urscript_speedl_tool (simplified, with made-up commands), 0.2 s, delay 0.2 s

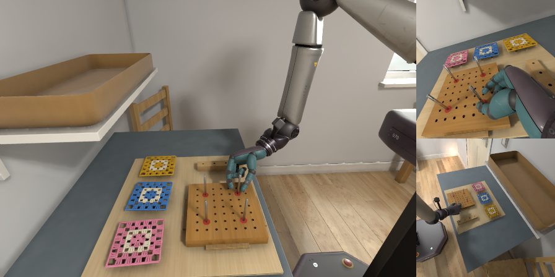R 77 408 455, -24 62 -75, -95 0 31, 9, tips 15 30 125, 16 63 126, 6 44 71, -10 40 62, -21 39 57. Base. Camera 1263, -1 49 87, 100 1 0

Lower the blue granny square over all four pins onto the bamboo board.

speedl(in_tool([0.081, -0.001, -0.136, 0.00, 0.00, 0.00]), a=5)
rq_move(236)
set_thumb([0.000, 0.000, 0.000])
set_index([0.000, 0.000, 0.000])
set_middle([0.000, -0.001, 0.005])
set_ring([0.000, 0.000, 0.006])
set_little([0.000, 0.000, 0.000])
set_base([0.000, 0.000, 0.00])
